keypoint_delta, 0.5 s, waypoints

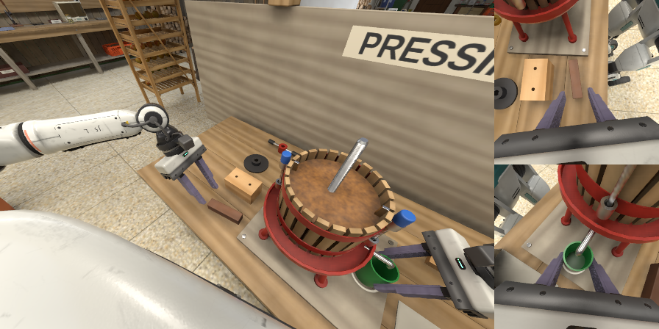R 321 473 84, -48 87 13, 26 0 97, 57. L -124 441 291, 36 92 -19, -47 0 -88, 54. Base. Camera 530, 0 73 68, 100 0 0

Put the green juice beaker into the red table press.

R499501500497500488504500514 L500500500 B500500500
